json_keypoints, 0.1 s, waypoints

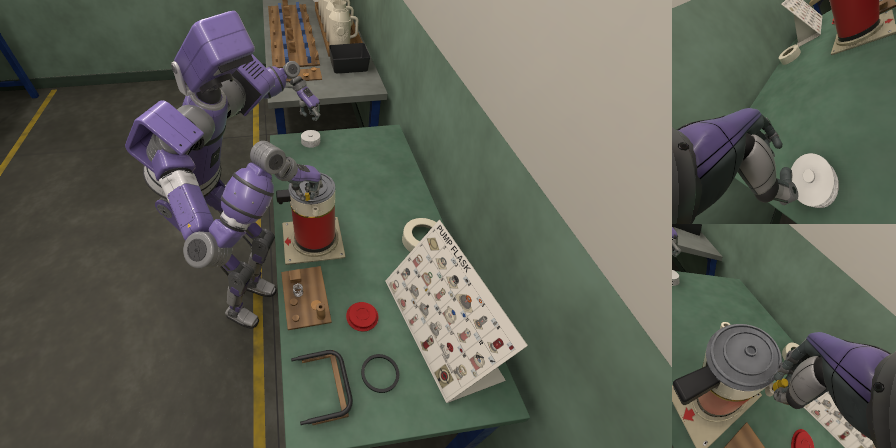R 429 -89 321, 1 0 -100, 61 79 0, 10, tips 14 34 125, 24 58 126, 6 59 125, -10 42 56. L 145 557 128, 0 1 -100, -96 27 0, 20, tips 16 -23 106, 17 -71 108, 6 -44 74, -10 -40 66. Base. Camera 811 -833 1122, -24 62 -75, 93 36 0
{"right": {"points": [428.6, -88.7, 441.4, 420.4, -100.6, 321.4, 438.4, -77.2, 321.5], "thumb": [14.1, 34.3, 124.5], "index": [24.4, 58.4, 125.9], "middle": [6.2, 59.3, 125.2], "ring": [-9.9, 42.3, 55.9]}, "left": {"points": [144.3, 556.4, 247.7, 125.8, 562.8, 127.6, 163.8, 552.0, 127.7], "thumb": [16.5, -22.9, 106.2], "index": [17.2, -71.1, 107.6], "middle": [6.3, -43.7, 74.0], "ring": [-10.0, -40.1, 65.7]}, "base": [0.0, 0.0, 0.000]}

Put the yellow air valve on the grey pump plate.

{"right": {"points": [413.1, -20.8, 451.4, 407.7, -28.1, 331.4, 419.3, -11.9, 331.5], "thumb": [16.3, 47.2, 120.9], "index": [22.6, 50.6, 123.2], "middle": [5.8, 55.4, 123.8], "ring": [-9.9, 41.9, 56.7]}, "left": {"points": [143.8, 556.6, 247.6, 125.4, 563.2, 127.6, 163.5, 552.3, 127.7], "thumb": [16.3, -22.7, 106.2], "index": [17.1, -71.3, 107.6], "middle": [6.3, -43.5, 72.4], "ring": [-10.0, -39.8, 65.9]}, "base": [-0.6, 0.1, 0.000]}
